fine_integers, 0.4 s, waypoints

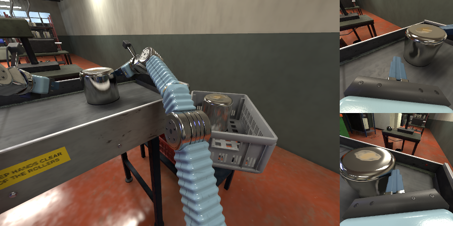R 727 -314 1018, 91 27 -32, 37 -88 29, 0. L 697 -60 1013, 77 -52 -37, -61 -77 -20, 0. Head -40 29. Camera 43 -60 1172, 67 -57 -48, -65 -76 0
72668,-31357,101849,24279,7599,18225,0,69717,-5985,101342,22437,-9592,16336,0,-7012,4980

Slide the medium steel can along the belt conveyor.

72206,-27041,101950,24478,8704,17926,0,71895,-6562,101321,21644,-9025,17299,0,-7005,4975
